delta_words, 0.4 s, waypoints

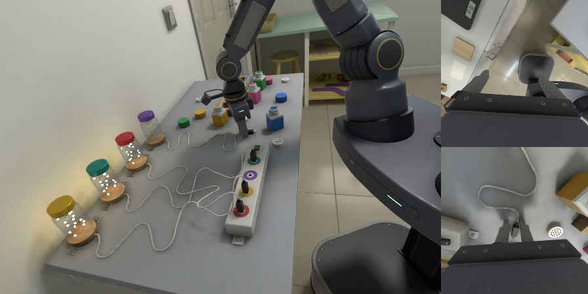R -11 452 700, 5 100 1, -19 0 98, 22. L 200 222 60, 0 100 0, -25 0 97, 110. Base. Camera 1296, -11 58 81, 98 19 0

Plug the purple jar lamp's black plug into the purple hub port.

R left 1 up 1 away 1 tipaway 1 cw 2 tipright 4 open 5 L near 1 tipaway 0 B500500501
